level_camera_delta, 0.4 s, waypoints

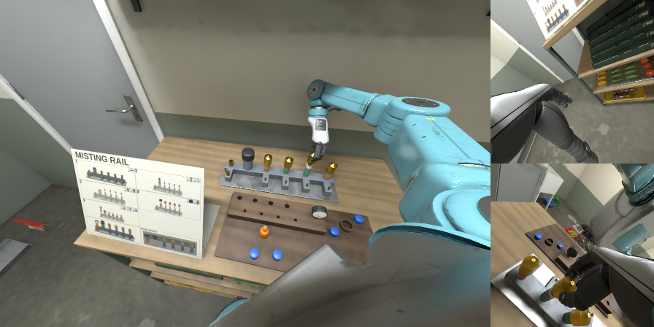R 263 422 465, 0 100 0, -11 0 -99, 26, tips 15 25 124, 24 66 125, 6 66 125. L -398 678 -190, 0 100 0, 50 0 -87, 96, tips 15 12 123, 21 -106 124, 4 -106 125. Base. Head -30 46. Camera 1432, 0 71 70, 100 0 0

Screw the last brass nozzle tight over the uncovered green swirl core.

R500511497499500501485t501516496i498493498m500493498 L500500500 B500500500
